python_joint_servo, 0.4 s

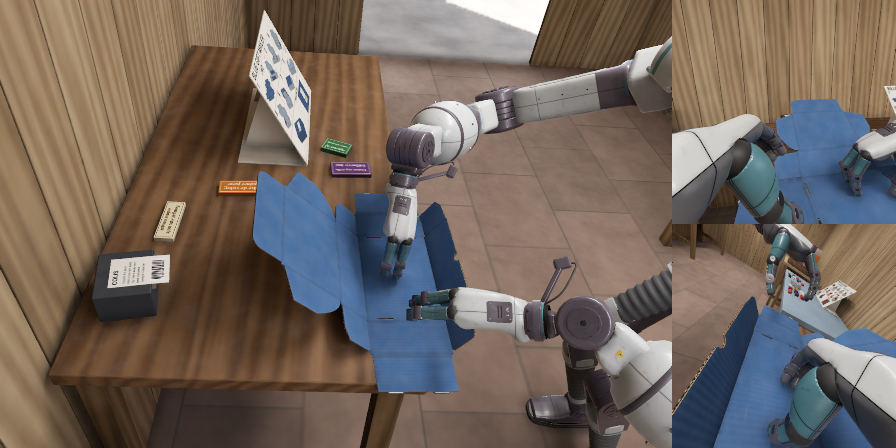R joints 75 36 -53 102 72 -69 -24, 687 -32 803, 0 0 -100, 27 96 0, 61, tips 21 17 153, 30 99 155, 6 99 154. L joints 39 61 -27 133 19 -44 80, 644 194 901, 36 -51 -78, -93 -16 -33, 83, tips 21 -5 154, 30 -108 155, 6 -109 155. Torso joints 412. Base. Camera 899 818 1673, -6 -74 -67, -100 2 7
right.servo_j([1.309, 0.627, -0.931, 1.786, 1.258, -1.198, -0.427])
right.gripper.move(0.061)
right.move_thumb(0.021, 0.017, 0.153)
right.move_index(0.030, 0.099, 0.155)
right.move_middle(0.006, 0.099, 0.154)
left.servo_j([0.682, 1.063, -0.469, 2.316, 0.339, -0.776, 1.403])
left.gripper.move(0.083)
left.move_thumb(0.021, -0.005, 0.154)
left.move_index(0.030, -0.108, 0.155)
left.move_middle(0.006, -0.109, 0.155)
torso.move(0.412)
base.move(0.000, 0.000, 0.000)

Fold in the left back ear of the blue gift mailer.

right.servo_j([1.300, 0.626, -0.937, 1.778, 1.250, -1.190, -0.430])
right.gripper.move(0.068)
right.move_thumb(0.024, 0.014, 0.154)
right.move_index(0.030, 0.103, 0.155)
right.move_middle(0.005, 0.100, 0.155)
left.servo_j([0.901, 1.083, -0.632, 2.015, 0.840, -0.538, 1.225])
left.gripper.move(0.075)
left.move_thumb(0.022, -0.014, 0.154)
left.move_index(0.030, -0.101, 0.155)
left.move_middle(0.006, -0.105, 0.154)
